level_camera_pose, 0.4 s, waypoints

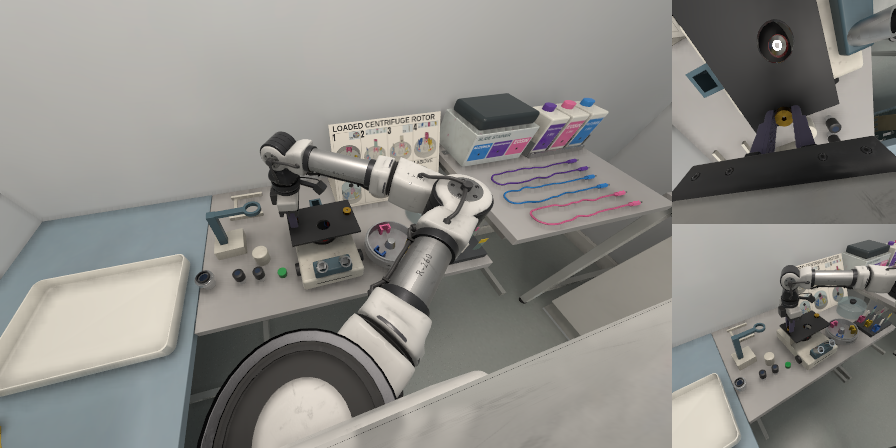R -121 512 441, 0 100 0, 8 0 -100, 22. Base. Head -17 50. Camera 1442, 0 77 64, 100 0 0
R470628360500600500508500400022 B500500500 E500500

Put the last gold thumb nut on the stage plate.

R470629360500600499485499401000 E501500
